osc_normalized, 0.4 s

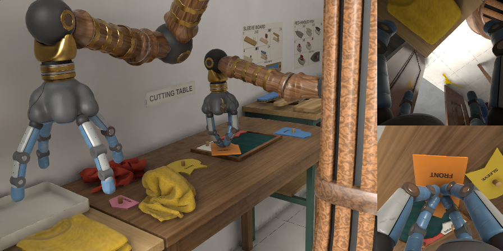R 460 -174 87, -4 -2 -100, 100 -3 -4, 8, tips 0 -14 178, 14 -1 179, 1 14 178, -13 0 179. L 302 517 241, 0 0 -100, 0 -100 0, 195, tips 0 110 179, 110 0 179, 0 -110 179, -110 0 179. Base. Camera -351 898 514, 65 -72 -26, -75 -66 -6

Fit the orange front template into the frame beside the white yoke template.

[0.111, -0.207, -0.008, 0.002, 0.004, 0.446, 1.00, 0.000, 0.000, 0.000, 0.000, 0.000, 0.000, -0.005, 0.006, 0.006, 0.001, -0.008, -0.003, 0.000, 0.000, 0.000, 0.000, 0.000, 0.000, -1.00, 0.000, 0.000, 0.000, 0.000, 0.000, 0.000, 0.000, 0.000, 0.000, 0.000, 0.000, 0.000, 0.000, 0.000, 0.000]
